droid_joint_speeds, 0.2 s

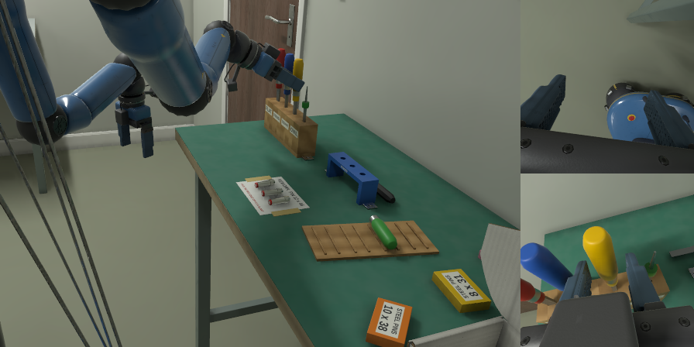R joints -37 44 58 -55 -77 68, 726 50 991, 76 -43 -50, -50 -87 -1, 44. L joints 23 9 96 1 -103 159, 469 376 776, 4 0 -100, 2 -100 0, 94. Torso joints 640. Base. Camera -262 -765 1347, 66 61 -43, 70 -72 5

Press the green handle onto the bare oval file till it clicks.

[0.00, 0.00, -0.01, 0.00, 0.00, 0.00, 0.54, 0.00, 0.00, 0.00, 0.00, 0.00, 0.00, 0.00, 0.000, 0.000, 0.000, 0.00]
